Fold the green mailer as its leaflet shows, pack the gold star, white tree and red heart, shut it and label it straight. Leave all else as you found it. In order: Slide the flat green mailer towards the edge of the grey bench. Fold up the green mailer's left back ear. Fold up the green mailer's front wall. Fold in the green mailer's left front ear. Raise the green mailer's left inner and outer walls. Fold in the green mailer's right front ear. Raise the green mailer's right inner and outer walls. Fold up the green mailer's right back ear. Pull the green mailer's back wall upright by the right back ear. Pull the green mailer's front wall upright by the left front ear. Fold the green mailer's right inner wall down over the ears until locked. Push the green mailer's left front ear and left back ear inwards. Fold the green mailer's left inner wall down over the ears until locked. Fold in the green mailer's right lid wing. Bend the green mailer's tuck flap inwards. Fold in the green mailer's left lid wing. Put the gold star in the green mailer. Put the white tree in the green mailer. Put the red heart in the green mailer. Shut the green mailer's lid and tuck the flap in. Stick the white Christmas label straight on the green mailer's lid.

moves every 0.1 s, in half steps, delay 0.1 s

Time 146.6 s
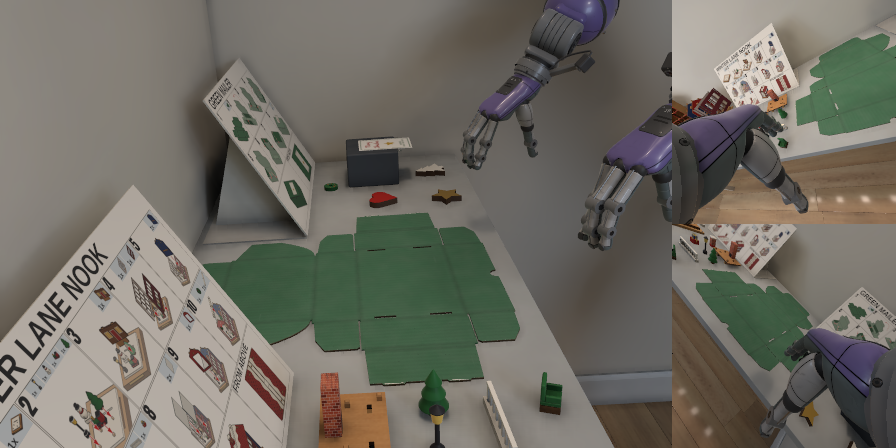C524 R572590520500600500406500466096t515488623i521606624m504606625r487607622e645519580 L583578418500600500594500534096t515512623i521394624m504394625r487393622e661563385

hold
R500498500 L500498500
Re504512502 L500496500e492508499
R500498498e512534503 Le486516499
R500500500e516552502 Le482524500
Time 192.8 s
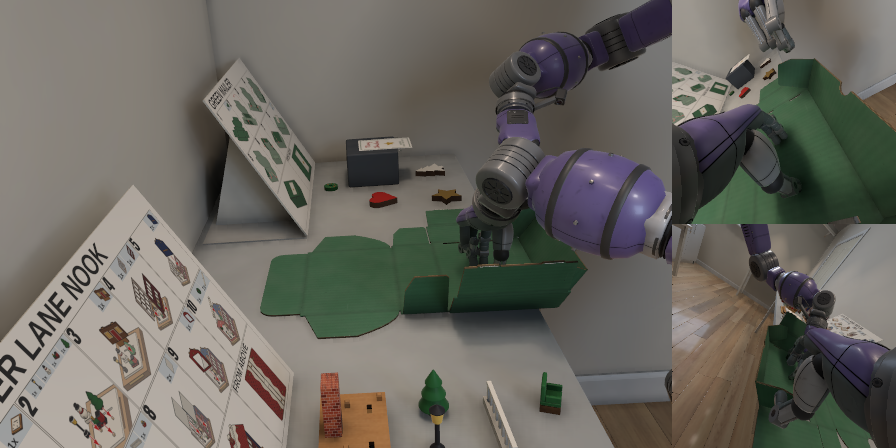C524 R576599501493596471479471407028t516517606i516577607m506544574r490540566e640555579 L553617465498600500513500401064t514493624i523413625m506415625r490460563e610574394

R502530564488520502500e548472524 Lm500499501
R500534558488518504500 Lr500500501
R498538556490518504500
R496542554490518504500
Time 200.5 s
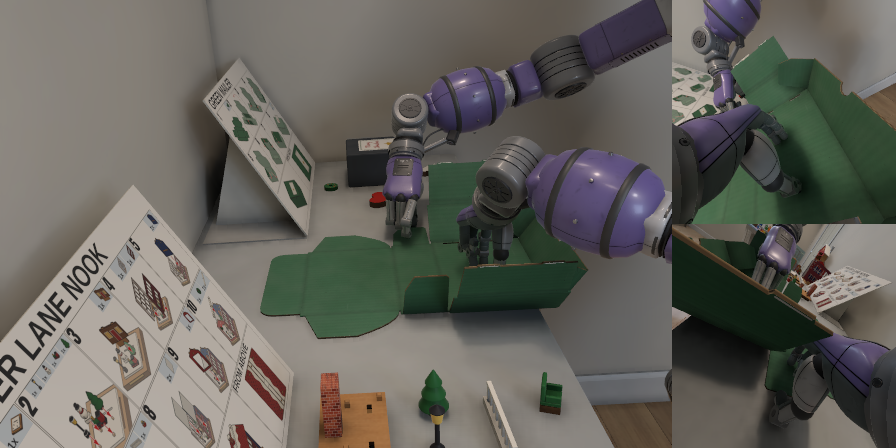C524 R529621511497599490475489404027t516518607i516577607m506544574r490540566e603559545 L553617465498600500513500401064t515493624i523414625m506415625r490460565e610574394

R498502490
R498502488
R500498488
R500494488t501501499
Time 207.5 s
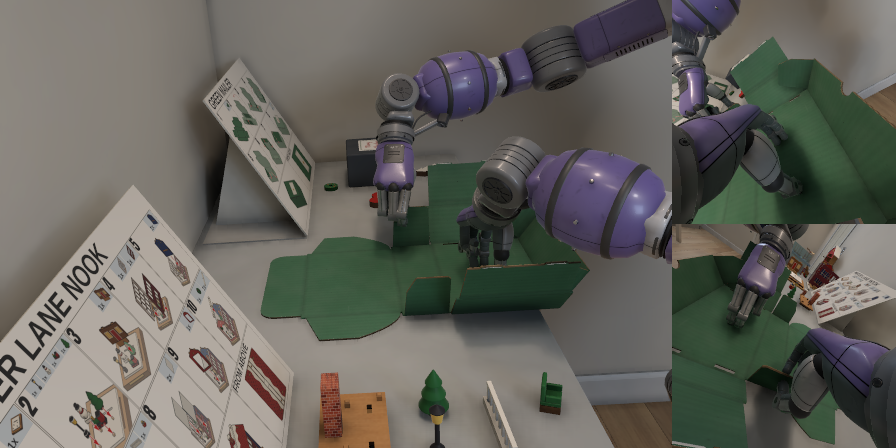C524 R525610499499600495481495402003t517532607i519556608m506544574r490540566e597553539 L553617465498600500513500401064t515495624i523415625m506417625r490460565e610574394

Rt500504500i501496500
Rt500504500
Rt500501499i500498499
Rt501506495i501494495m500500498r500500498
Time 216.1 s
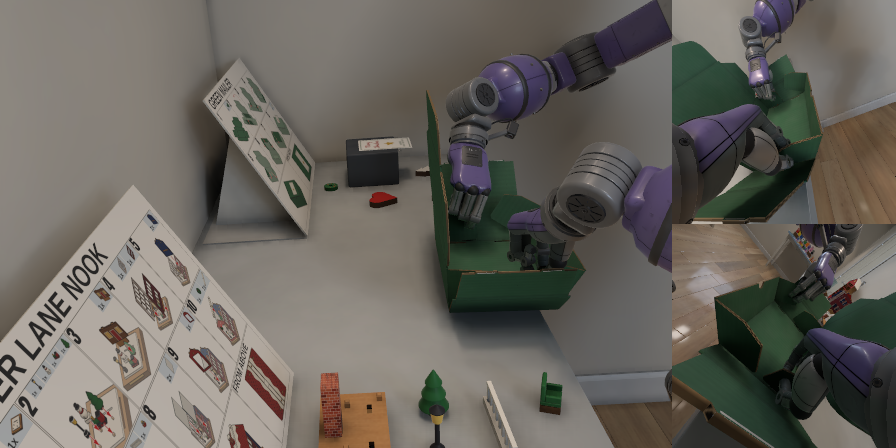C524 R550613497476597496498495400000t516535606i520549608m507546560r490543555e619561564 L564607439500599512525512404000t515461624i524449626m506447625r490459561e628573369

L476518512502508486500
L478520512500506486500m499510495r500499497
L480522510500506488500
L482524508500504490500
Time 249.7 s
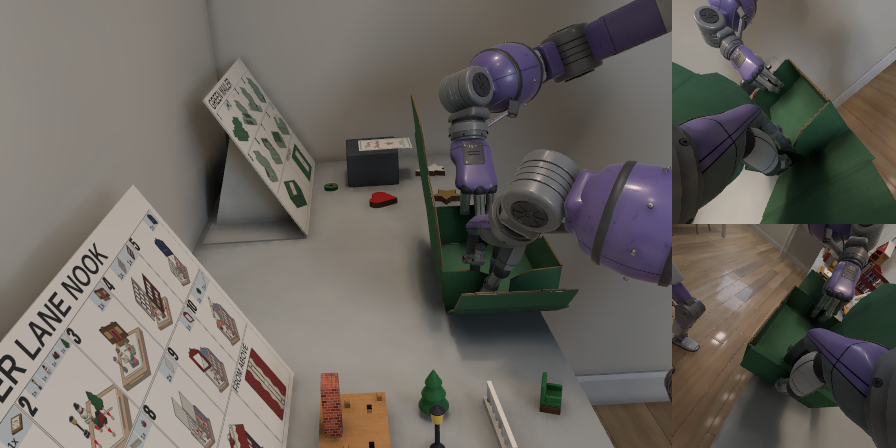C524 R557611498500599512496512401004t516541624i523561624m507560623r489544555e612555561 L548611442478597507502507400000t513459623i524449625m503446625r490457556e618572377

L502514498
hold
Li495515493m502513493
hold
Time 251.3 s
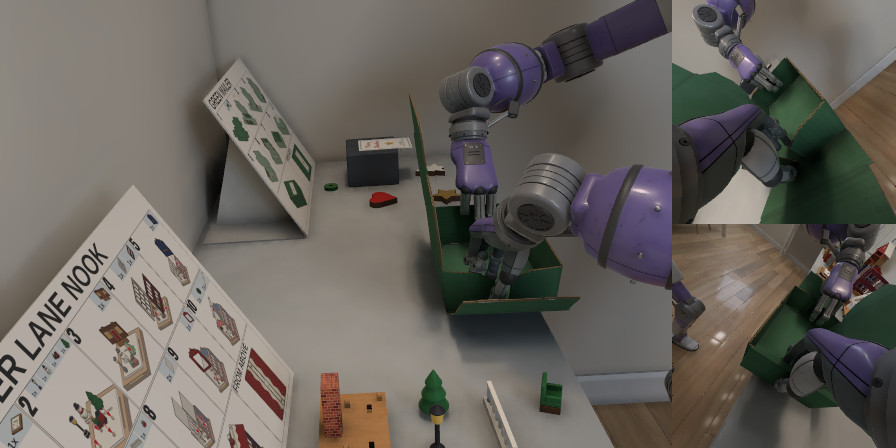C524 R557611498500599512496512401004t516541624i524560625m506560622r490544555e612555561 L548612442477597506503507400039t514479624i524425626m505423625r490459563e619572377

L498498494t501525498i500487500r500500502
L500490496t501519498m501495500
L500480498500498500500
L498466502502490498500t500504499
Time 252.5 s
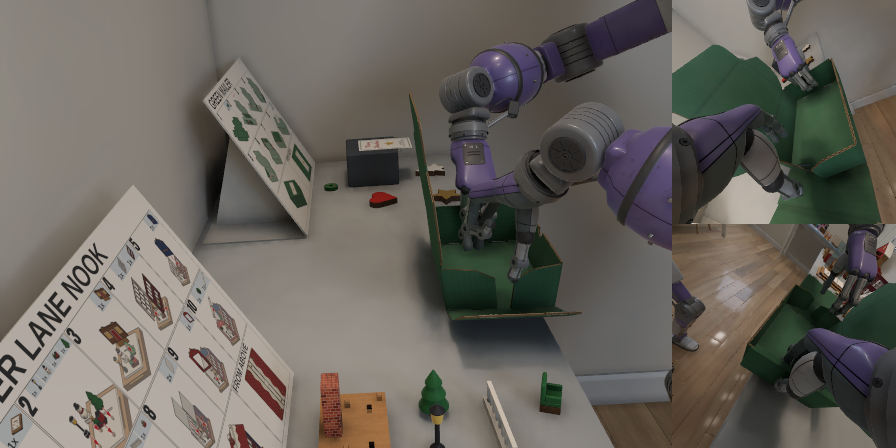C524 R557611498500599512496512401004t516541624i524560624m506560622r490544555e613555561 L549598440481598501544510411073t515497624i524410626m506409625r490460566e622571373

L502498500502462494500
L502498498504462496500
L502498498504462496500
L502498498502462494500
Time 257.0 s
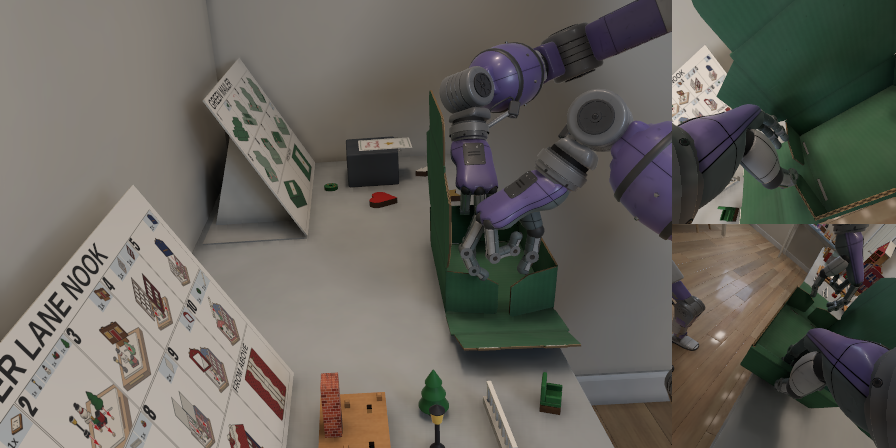C524 R557611498499599513496513401004t516541624i523561624m506560622r490544555e612555561 L552601439499600500600501504037t515475623i524420625m506426623r490460563e626585392

L502514502t499518502i500496500m500490502r500500503
L502514504i500493500
L502514502i501492501
Li501492501
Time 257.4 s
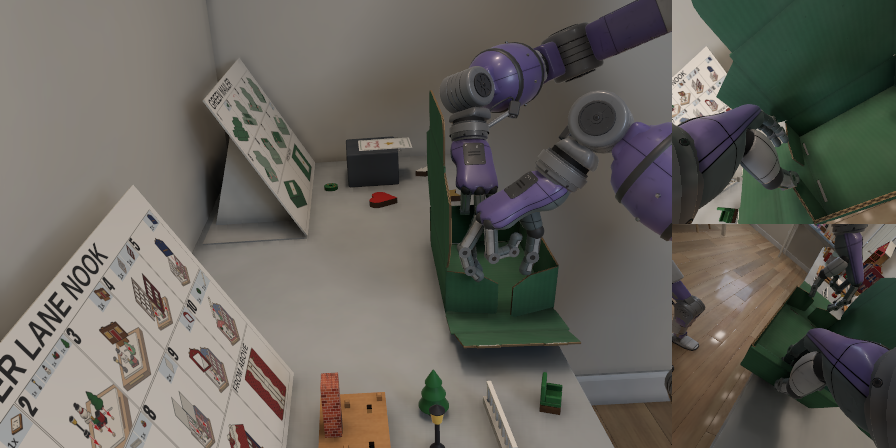C524 R557611498499599513496513401004t516541624i523561624m506560622r490544555e612555561 L552602439497600500600503504051t515486625i523422625m506418625r490460565e626585392

R498502500500500500500 L498502500500500500500i502492501
Li502491500
hold
hold
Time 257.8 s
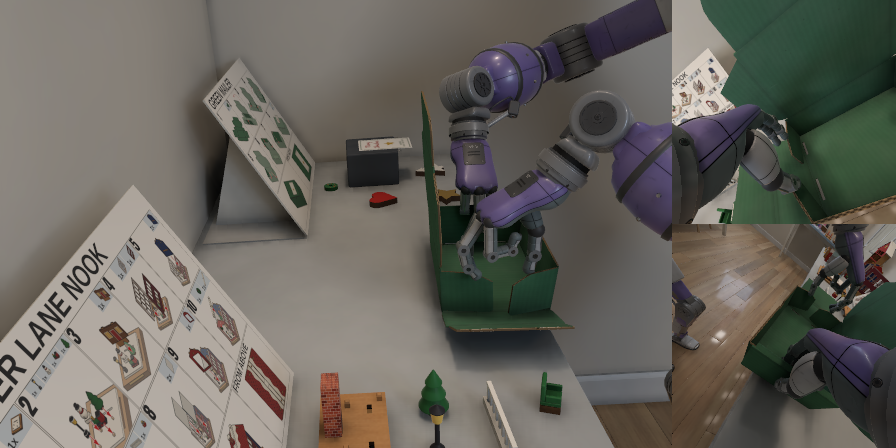C524 R557611498499599513496513401004t516541624i523561624m506560622r490544555e612555561 L552601440496600500600504504058t515489625i524414625m506417625r490460566e627586392

L500504500
Li500499501
R500506502498500498500 L500508500500500496500i500500501
R500510502498500496500 L502516500i500501501
L504518502500502494500i500501500
R500510504 L504520502i500501500
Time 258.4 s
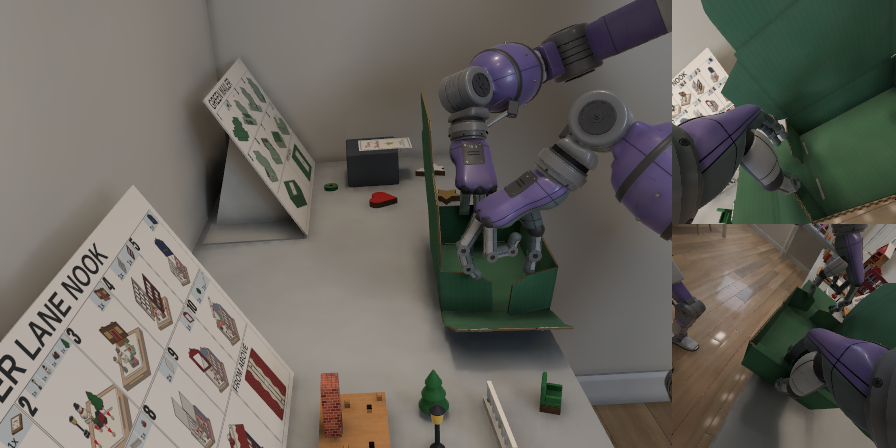C524 R557611498500599512496512401004t516541624i523561624m506560622r490544555e612555561 L552601440497600500600503504058t515490625i524415626m506417625r490460566e627585392

R500514504500500498500 Li500501500
R500518506 Li500501500
R500524506
R500528508 Li500502500
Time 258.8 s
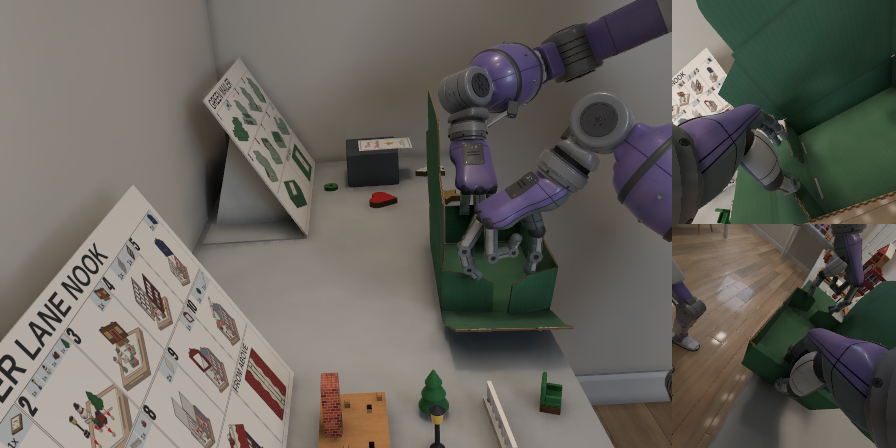C524 R557611498500599512497512401004t516541624i523561624m506560622r490544555e612555561 L552602440497600501600503503058t515490625i524415625m506417625r490460566e627586392

R500532510t502521491i499493498m500495500
R502536512 Li500503500
Li500504501
hold
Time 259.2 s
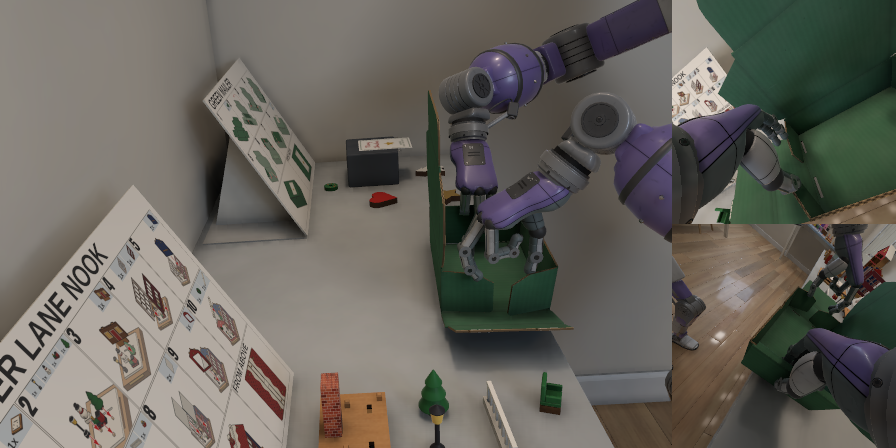C524 R557611498498599512497512401004t516541624i523561624m506560623r490544554e612556561 L552602440497600501600503503058t515489625i524415625m506417625r490460566e627586392

L498516500498500494500i499505501
Li499505500
Li499505500
Li499505500
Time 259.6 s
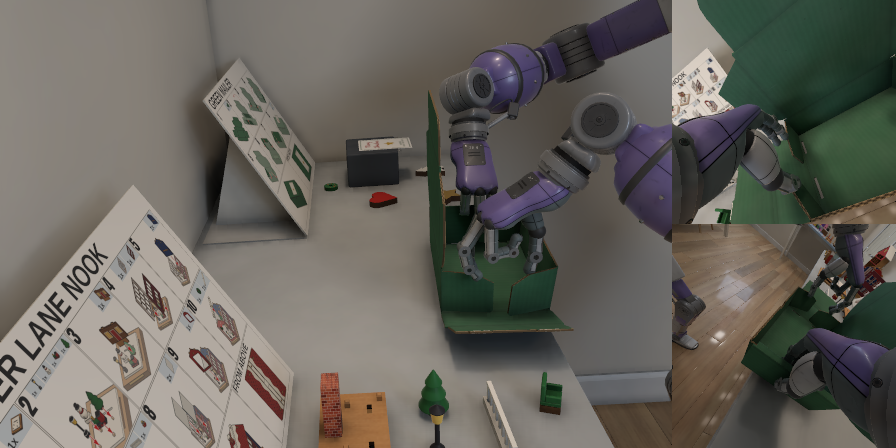C524 R557612498498599512497512401004t516541624i523561624m506560623r490544554e612556561 L552602440496600501600504503058t515489625i524416626m506417625r490460566e627586392

Lt500502500i499504500m500498500
R502530510498502494500t501517493i499495499m500497499 L500514500498500486500t500503500i499502500m500497500
R500522508498502496500t501515494i500496499m500498499 L498508500496502476500m500497500
R500516506496502496500t500514495i500497499 L496506500496504474500i499502501
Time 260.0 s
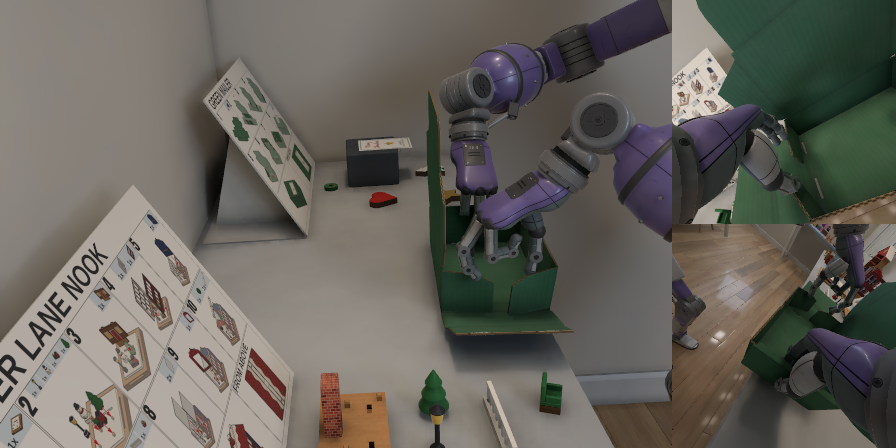C524 R557612498498599512498512401004t516541624i523561624m506560623r490544555e613556561 L552602440498600501600502503060t515491625i524415625m506416625r490460566e626585392

R500508504494502498500t500513495m500498499 L498508498496508480500
R498504502t500512496i499498499m500498500 L502510496498508486500i500501501
R498500500496502498500m500499500
Rt500511496 L502516498498502498500
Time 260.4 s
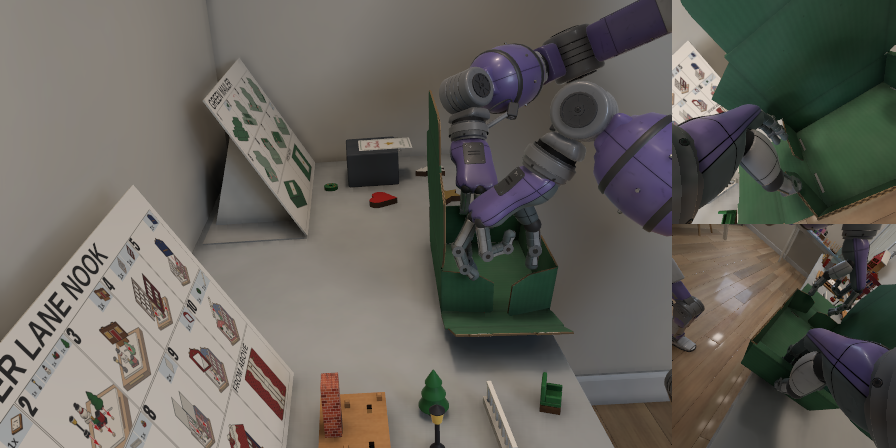C524 R557611498498600509498509400005t516541624i523561624m506561624r489544555e613556562 L552600440508600499600492498062t515492625i523415626m506414625r490460566e622583393

R498502500498502500500m500498499 L504518498498500504500i500501500
L506520498500500506500
Rt500510496 L506520498500500508500
L504518498500500504500
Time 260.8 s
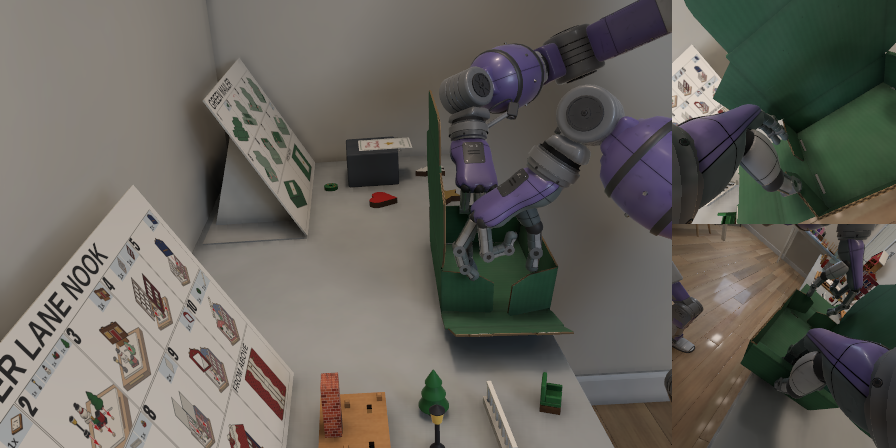C524 R557611498498600509497508400006t516541624i523562624m506561624r490544555e614556562 L552601439503600500600497498062t515492625i524415626m506414625r490460566e624584392

Li500499500
Lt501503500
Lt501504500
Rt500511496 Lt502504500
R498504500t501518492i500494498m500494497r500499501 Lt502505500
R500510502t502523489i499491497m499492496
R500514502502500500500t502523489 Lt502506500
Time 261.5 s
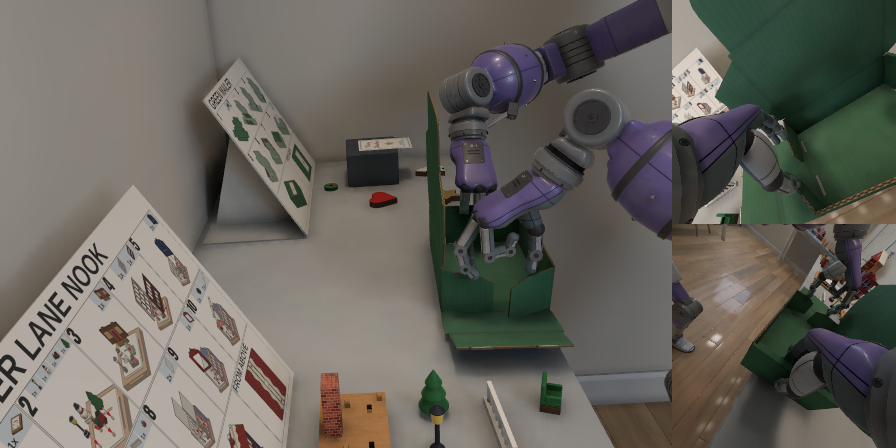C524 R557611498498600508497508400005t516541624i523561624m506561624r490544555e614556562 L552601439501600500600499498060t514490624i523415626m506414625r490460566e625585392

R500520504504500498500t502523489 Li501498499
R500526506 Lt502507500
R500530506504502496500m500493497r500500501
R500532508 Lt502508500
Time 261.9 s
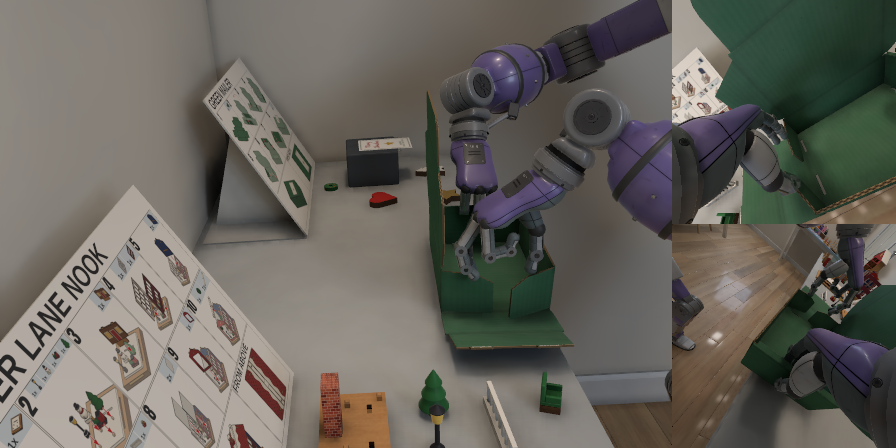C524 R557611498497599510497510401004t517541624i523561624m506560623r489544555e613556562 L552601439501600500600499498060t514490624i524414625m506414625r490460566e625584392

R500534508m500493498 Lt503509501i500500501
R500534510502502496500
hold
Lt503507500
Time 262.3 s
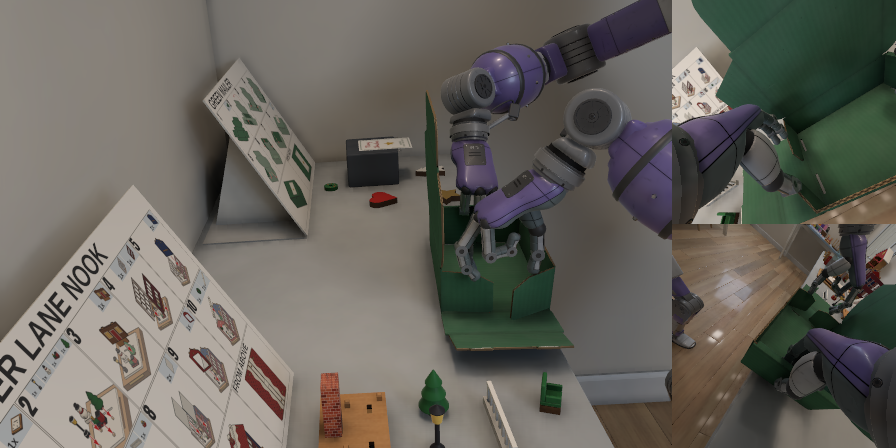C524 R556612498496599511497511401004t517541623i523561624m506560623r489544555e613556561 L552601439501600500600499498064t515493625i524413625m506414625r490460566e625584392

Lt501497500i499502500m500502500
Lt500490500i499505500m500504500r500500498
Lt500486499i499506500m500506499r500500497
hold
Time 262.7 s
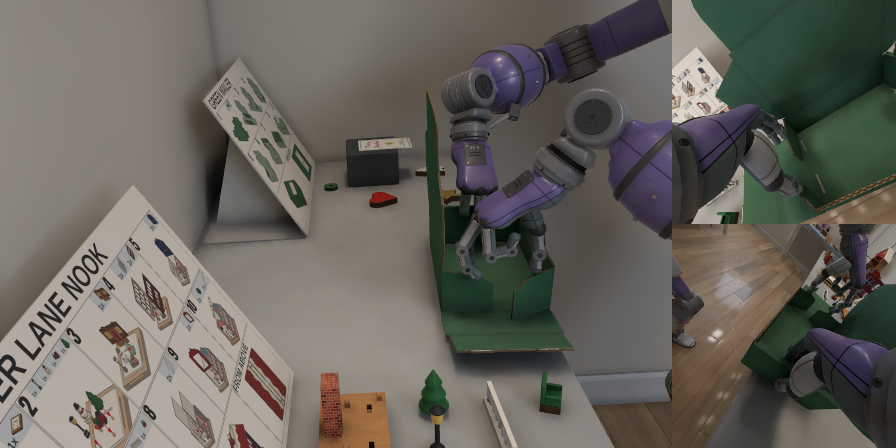C524 R556612498496599511497511401004t517541623i523561624m506560623r489544555e613556561 L552601439501600500600499498064t515494625i524413625m506416625r490460565e625585392

L498516500m500501500r500500497
Lt501496500i500502500m500498500r500500497
Lt500507500i501498500m500495501r500500504
Lt500509500i501496500m500495500
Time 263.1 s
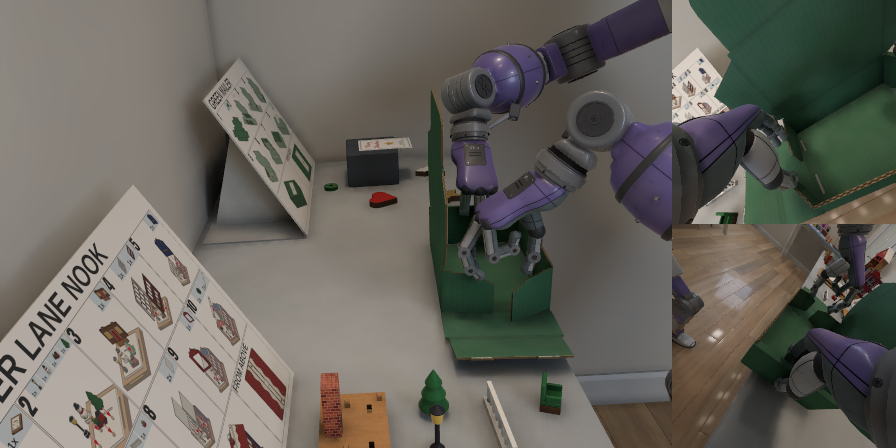C524 R556612498496599511497511401004t517541623i523561624m506560623r489544555e613556561 L552601439500600500600500498049t515483624i523418625m506419625r490460561e626585391

Li501495500
Lt499505500
Lt499505501i500495501
Li500494501
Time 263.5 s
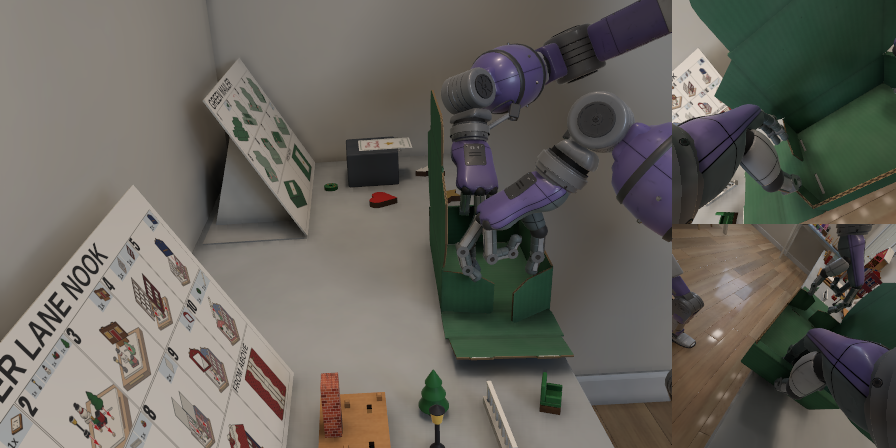C524 R556612498496599511497511401004t517541623i523561624m506560623r489544555e613556561 L553602439500600500600500498059t516489624i524417625m506414625r490460566e626585391

Lt499505500
Li501493500
Lt498504499
Li501492500
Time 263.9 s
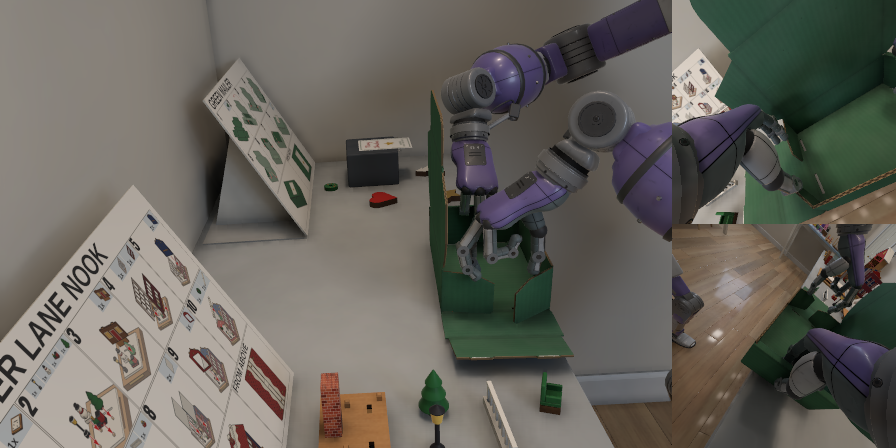C524 R556612498496599511497511401004t517541623i523561624m506560623r489544555e613556561 L553601439500600500600500498061t516492625i523417626m506414625r490460566e626585391

hold
Lt498503500i501491500
hold
L496514500498500496500t499500500i501497500
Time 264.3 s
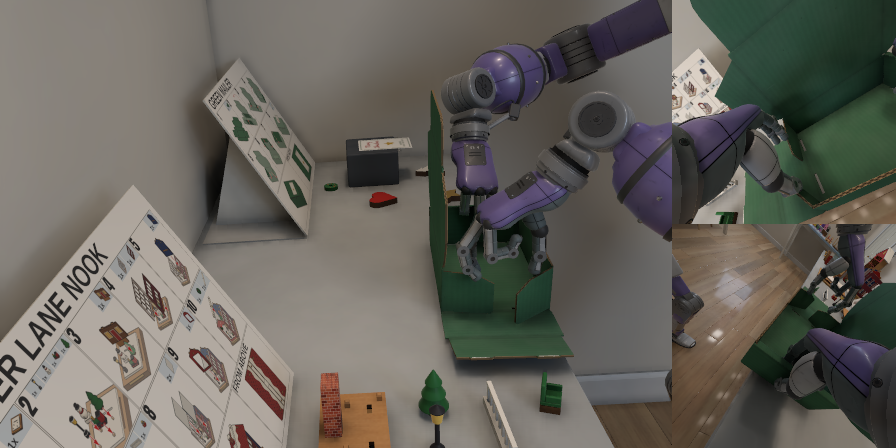C524 R556612498496599511497511401004t517541623i523561624m506560623r489544555e613556561 L553601439500600500600500498062t516493624i523417625m506414625r490460566e626585391

L496514500498500500500t500490500i500503500m500504500r500500499
L496516500500500502500t500481498i500508499m500508499r500500497
R500536510 L496516500500500502500t500499500i500499500m500501500r501500500
R500538510 L496514500500500502500r500500501
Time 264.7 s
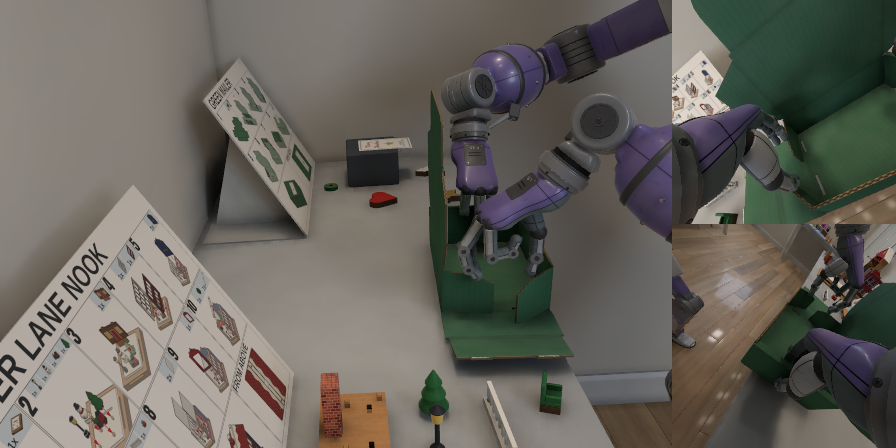C524 R556612498496599511497511401004t517541623i523561624m506560623r489544555e613556561 L552602439497600501600503498051t515484624i524418625m506418625r490460565e627585391

R500540512 Lm500497501
R500542512 Li500497501
Li500496501
hold
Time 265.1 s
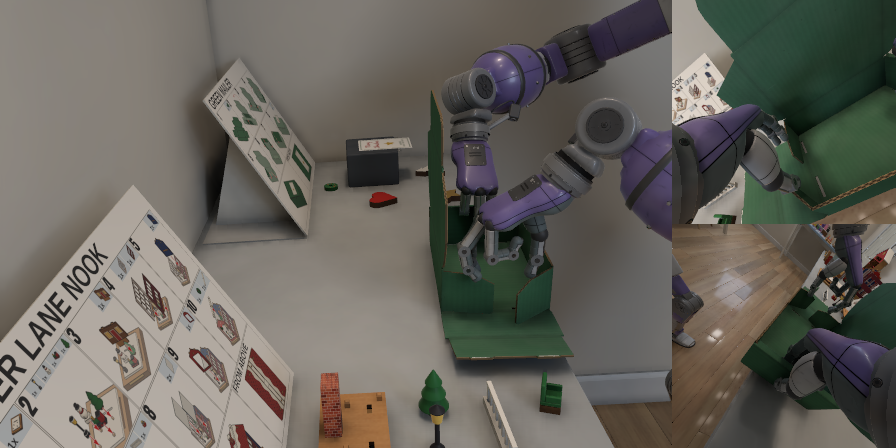C524 R556612498495599511497511401004t517541623i523561624m506560623r489544554e613556561 L552602439494600501600506498057t515489624i523418625m506416625r490460566e629586390

R494504502500500498500 L494504502500500500500i501496500
Li501495500
hold
hold
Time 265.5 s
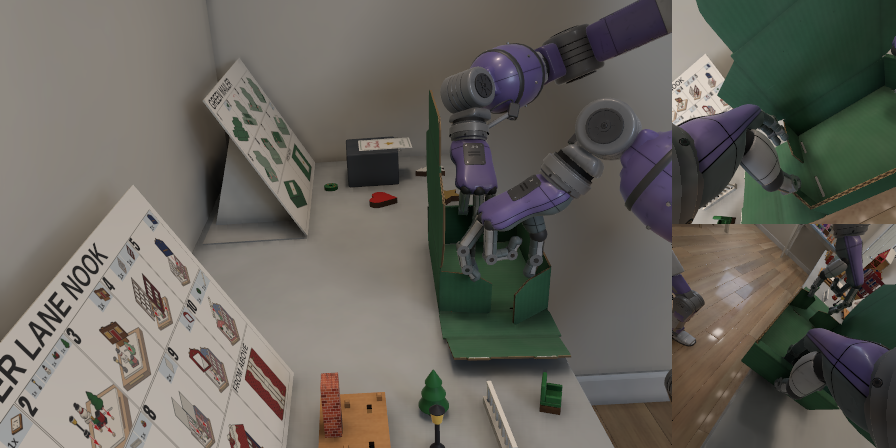C524 R555612498495599512498512401004t517542623i523561624m506560624r489544555e613556561 L552602439494600502600507498058t515490624i524416625m506417625r490460566e629586390

hold
hold
R506524506500502496500 L502508500498500496500i500499500
R508540510500502494500 L502512498496500496500i501500500
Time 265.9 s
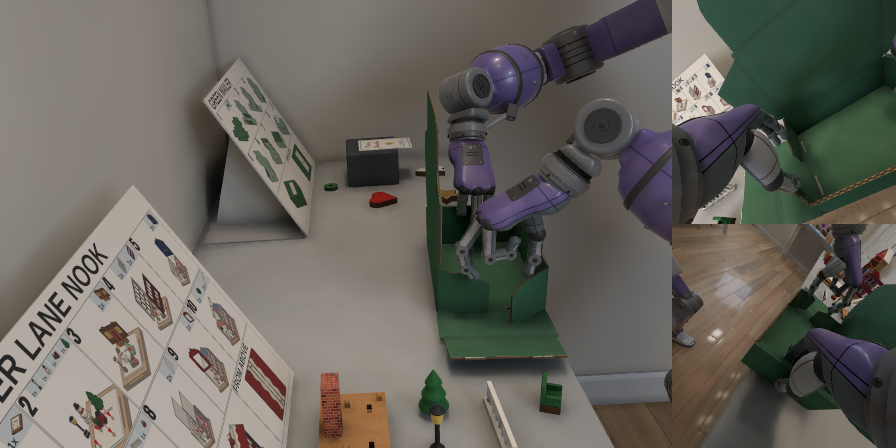C524 R555612498495599511497511401004t517542623i523561624m506560624r489544555e613556561 L552602439494600501600506498058t515489624i524415625m506417625r490460566e629586390

R510542512502502492500 L502512498i500501500
R510542512 Lt499502500
Lt498502500i499504500
Lt498503500
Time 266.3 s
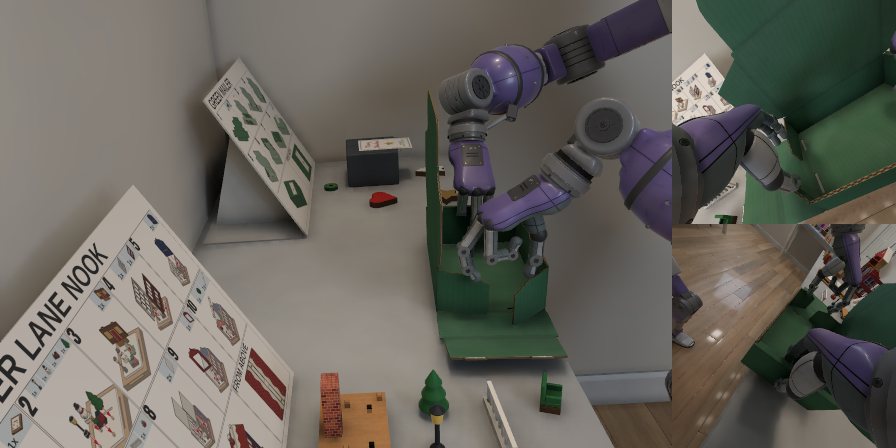C524 R555612498496599511497511401004t517541623i523560624m506560623r489544555e613556561 L552602439494600500600506498059t516489624i524413625m506417625r490460566e628586390

Li500505500
Lt498503500
Rt501521491i499493498m500495498 Li499506501
R508542512t501518493i500495499m500496499 Lt497503500i499507501
R506542512t500515494i500497499m500498499
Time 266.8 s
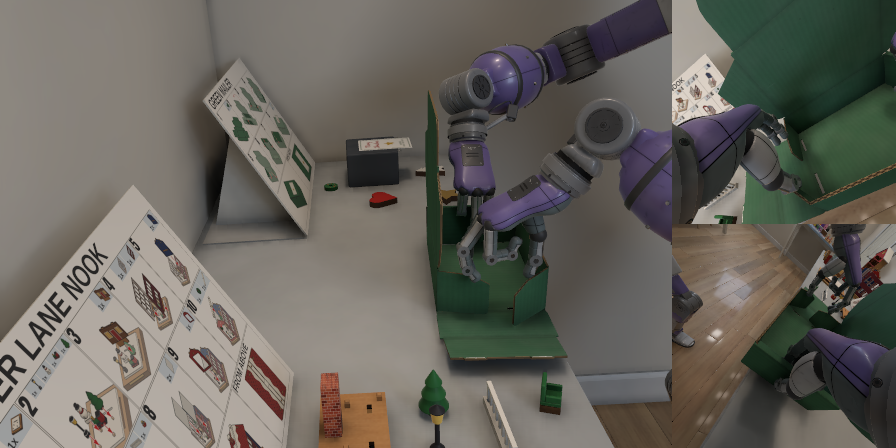C524 R555612498495599511497511401004t517541623i523560624m506560623r489544555e613556561 L552602439494600500600506498059t516489624i524413625m506417625r490460566e629586390

R504542514t500513496i500498500m500499500 Li499507500
R502540514t500512496 Li499508500
Rt500511496i500499500m500500501
Rt500511496 Li500506500
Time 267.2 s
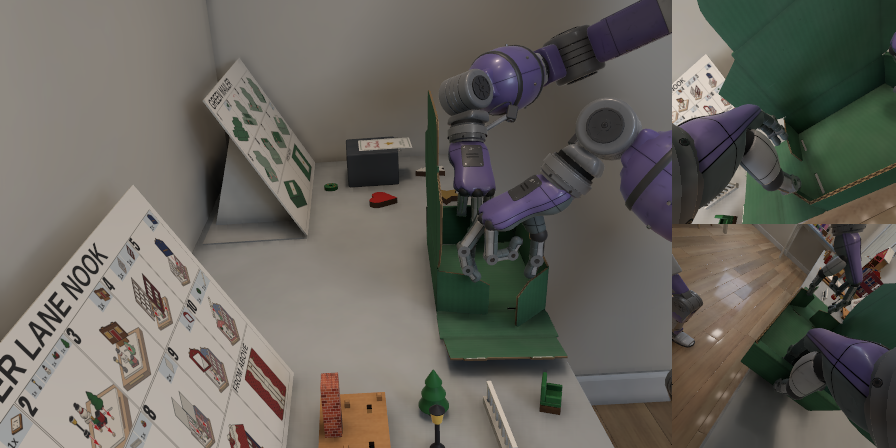C524 R555612498495599511497511401006t516540624i523561624m506560623r489543554e613557560 L552602439493600500600507498058t515490625i523416626m506417625r490460566e629586390

R502540516t500510497
R502542516 Li501500499
Ri500500499 Li501498499
Rt499510497m500501500 Li500497500
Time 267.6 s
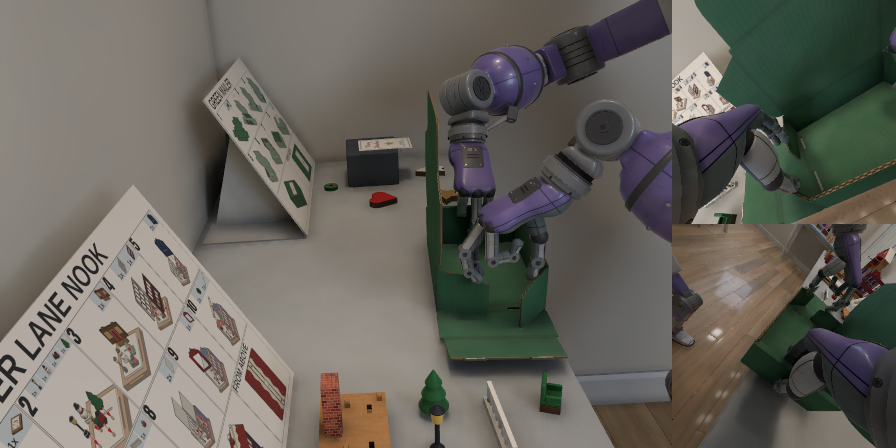C524 R555612498495599512498512401006t517539624i523561624m506560624r490543553e613557560 L552603439495600500600505498055t515490625i523422625m506417625r490460566e629586390

Li500496500
Ri500500501 Lt499502499i500495501
Li501494501
Li501493501
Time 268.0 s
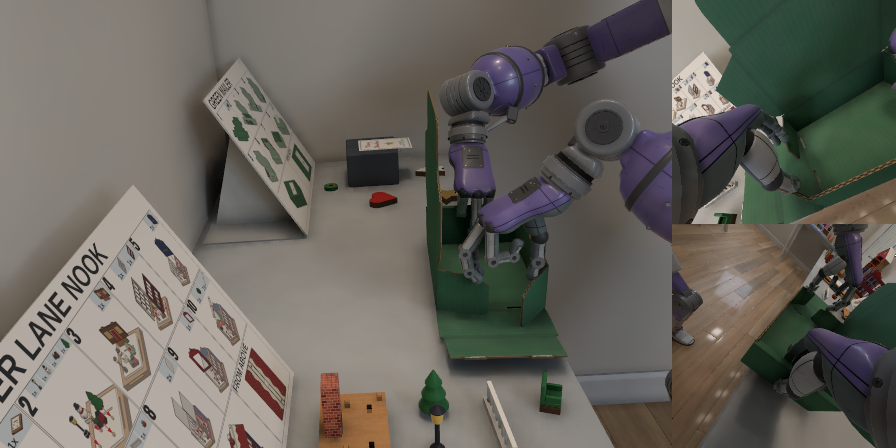C524 R555613498494599512498512401007t516539625i523561624m506561624r490543553e613557560 L553603439495600500600505498056t515490624i523422625m506417625r490460566e629586390

Lt499503500i501492500
Li501492500
hold
R504534512498502492500 L498502502t500497500i500503500m500504500
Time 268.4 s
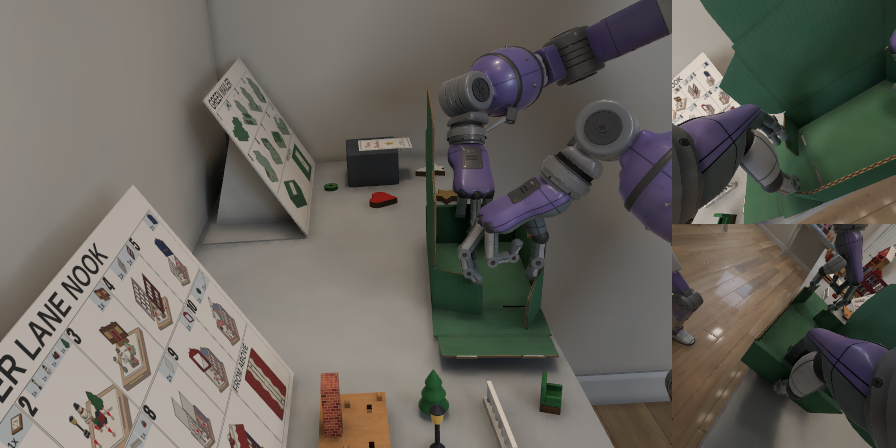C524 R555613498495599512497512401008t516538625i523561625m506561624r490543553e613557560 L552603439495600500600505498058t514489624i524417625m506417625r490460566e629586390

R504530510498502494500 L500498502t500495500i500505500m500505500
R504524508 L502490500498502502500t501495500m500505500
R502518504500502496500 L500478498t500495500i500505500m500505500
R502514500t500510497 L500470498500506502500t500496500i500505500m500504500
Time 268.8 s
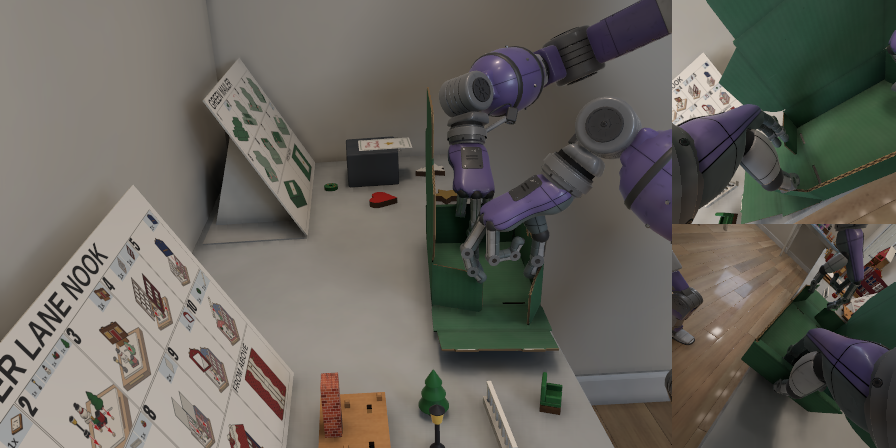C524 R555613499494599512497512401008t516539625i523561625m506561624r490543553e613557561 L553602439495600499600505497049t515485624i524420625m506421625r490460566e629586390

R502514498498500496500 L500476498502518502500t500494500r500500499
L502488496504530504500t501484498i499508499m500508498r500500497
L504496496504534506500t500500501i500501500m500501500r501500500
L506498496504536506500i500499500m500499500r500500501
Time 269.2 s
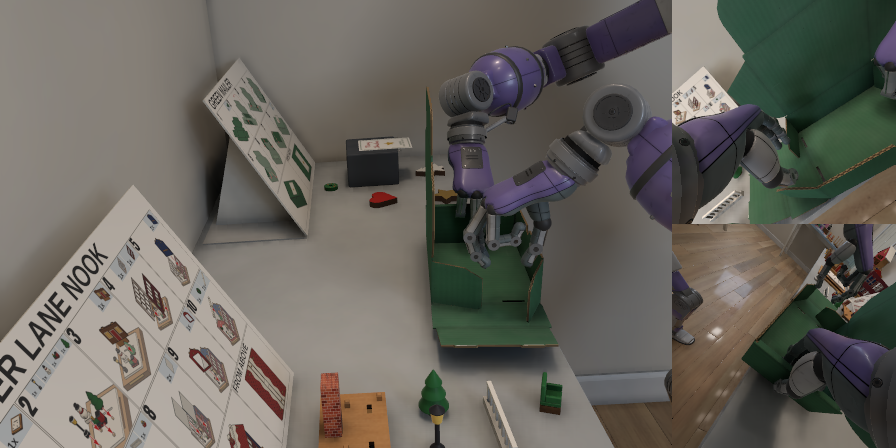C524 R555613499494599512497512401008t516538625i523562625m506561624r489543554e613557561 L553597439492600501599508485035t515477624i523426625m506426625r490459565e628584386

L504498496504536506500t499508501
L504500496504536506500
L504500494504536504500
L504500494504538504500
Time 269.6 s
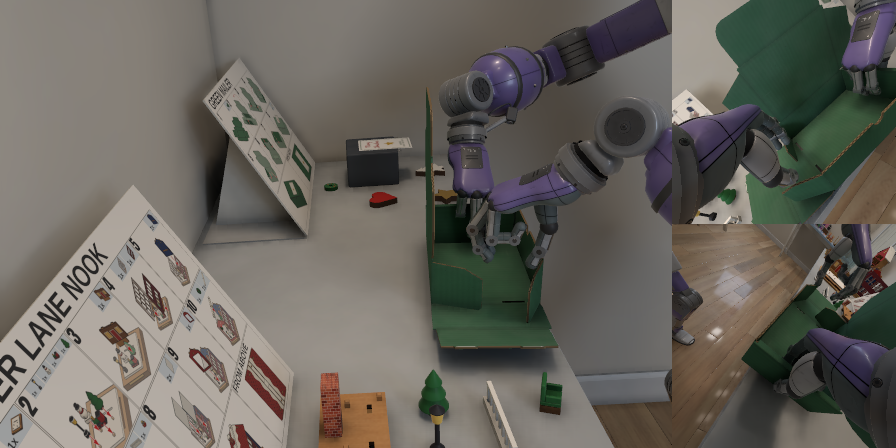C524 R555613499495599512497512401008t516538625i523561625m506561624r489543554e613557561 L554596438489599506591513461040t515481625i524426625m506426625r490459566e632581378

L504500496504538506500
L504500496506536506500
L504500496506536504500
L502498494504536504500
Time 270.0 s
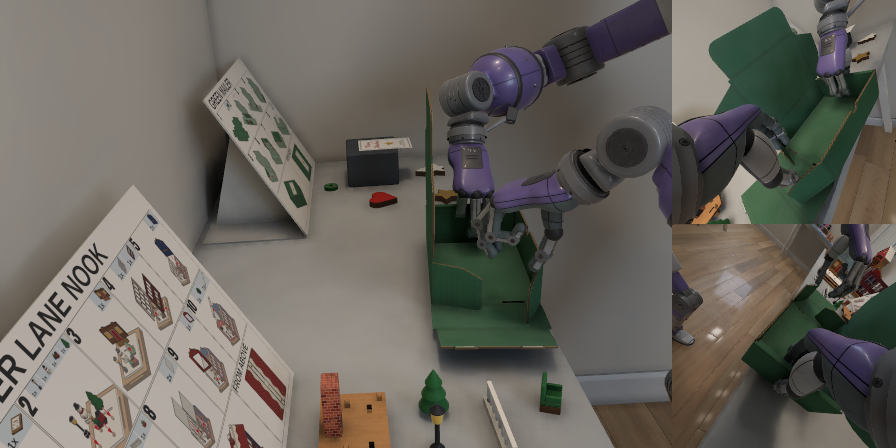C524 R555613499495599512497512401008t516538625i523561625m506561624r489543554e613557561 L556596437487598512577518438041t515481625i524426625m506426625r490459566e633577370

L504500494504536506500
L504500496504534506500
L502498496504532504500
L502498496504528504500
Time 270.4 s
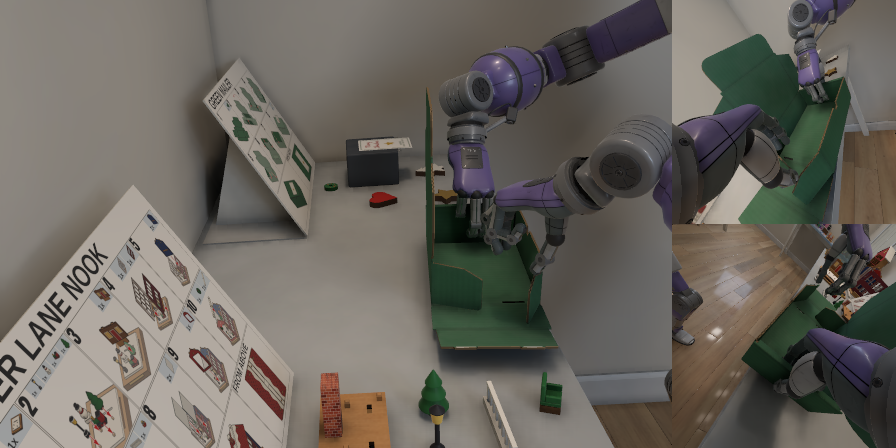C524 R555613499495599512497512401008t516538625i523561625m506561624r489543554e613557561 L557595436487597518558522422041t515481625i524426625m506426625r490459566e633573366

L502502498502518502500
L500502500500510502500
hold
hold
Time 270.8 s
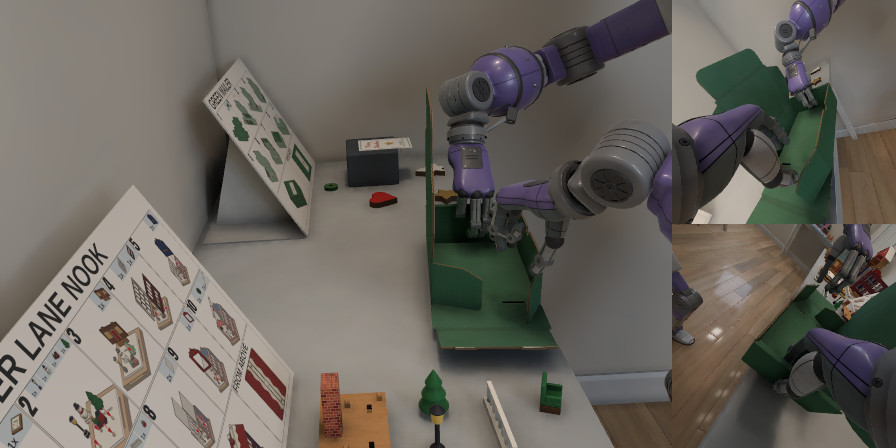C524 R555613499495599512497512401008t516538625i523561625m506561624r489543554e613557561 L557595436487597521545525414041t515481625i524426625m506426625r490459566e632571365

hold
hold
L498502500
hold
L498504500
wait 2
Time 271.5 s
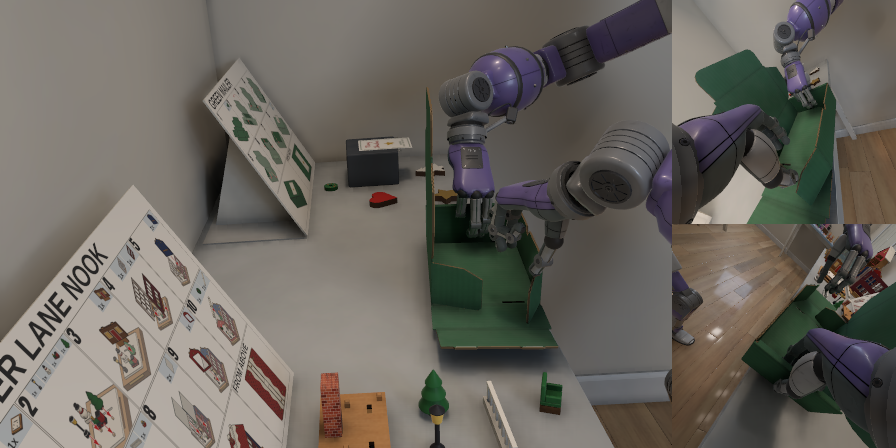C524 R555613499495599512497512401008t516538625i523561625m506561624r489543554e613557561 L557595436487597521545525414041t515481625i524426625m506426625r490459566e632571365

hold
R500510500502500498500t500512495i500498499m500499499 L498500498500486496500t500503500i500496500m500496500
R500506498506500498500t501519492i499495498m500495498r500499503 L496500496498470494500t500509500i500491500m500491500
R498504498506500500500t501523490i499492497m500494497 L496500494498462494500t500514500i500486500m500486500
R498502498504502500500r500500502 L498500494498460496500t500517500i500484500m500484500
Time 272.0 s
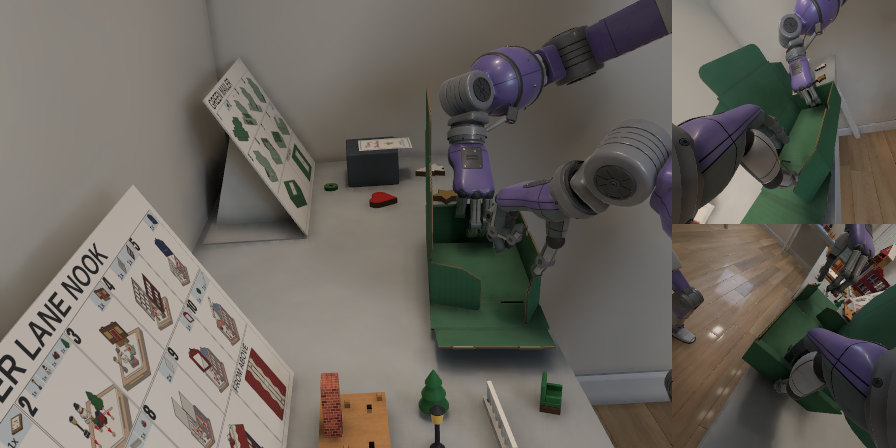C524 R555613499494599514497514401006t516540624i523562625m506560624r489543554e613557561 L557595435487597520554523419048t515484625i524422625m506421625r490459566e633571365

Ri499491497m499494497 L498500494498460496500t500516500i500485500m500484500
R500502500500500498500 L498500494496462496500i500490500
L498500494496462494500
L500502494496462494500
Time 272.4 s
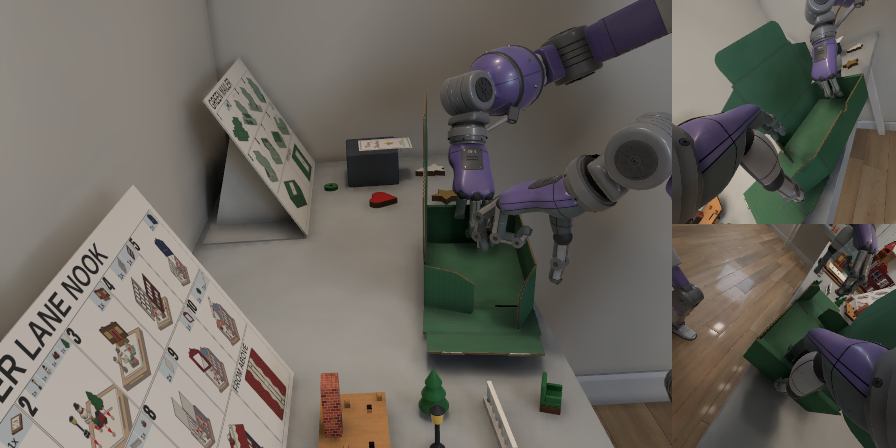C524 R554613499494598516497516401005t517541624i524562625m506560623r489543555e612556560 L556595434486598514575520437086t514504625i524402625m506402625r490459566e636574366

L498502494498462496500
L498500494498462496500
R500506500t500517493i499492497m500496498r500500501 L498500494496460494500
R502510502t500519492m500495498 L498500494496462494500
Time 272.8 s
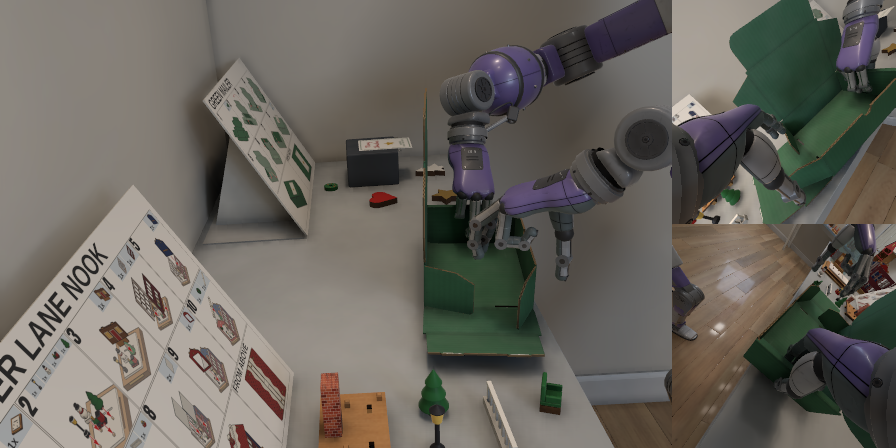C524 R554613499494598516497516401005t517541624i524562625m506560623r489543555e612556560 L556595432486599509590516460089t514505625i524401625m506401625r490459566e636578371

R502514502t500521491i498491497m500494498 L498500494496462496500
R502516504 L498502494498462496500
R502518504m500495498 L498502496498466496500
R502520504 L496502496498470494500
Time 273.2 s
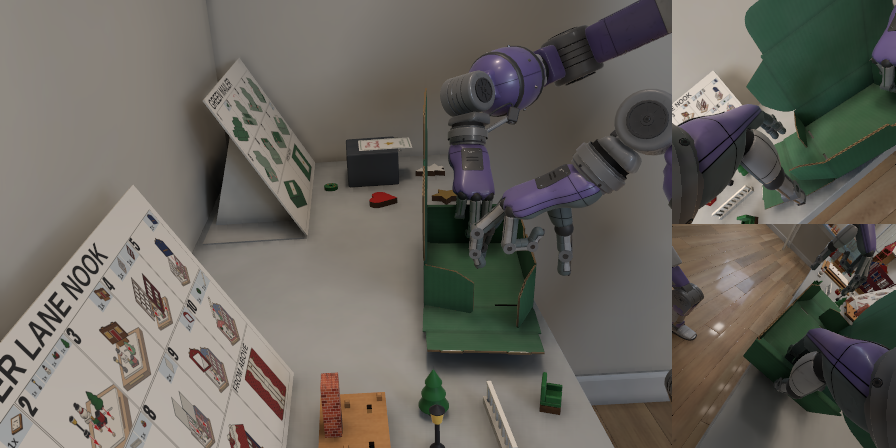C524 R554613499493598516497516401004t517541624i523561624m506559623r489543554e612557560 L556595431488599503598512487089t514505625i524401625m506401625r490459566e634582378

L496500498498478496500
Rt501522491i499492498 L496500498498488498500
hold
L498502500498498500500
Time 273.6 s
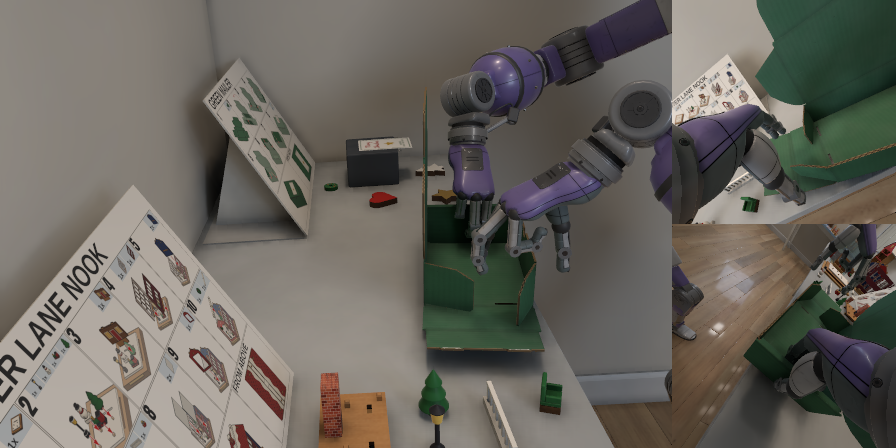C524 R554613499493598516497516401004t517541624i523561624m506559623r489543554e612557560 L556595430490600500599510503089t514505625i524401625m506401625r490459566e632584383

hold
hold
L484518500500508500500
L470536498500514502500
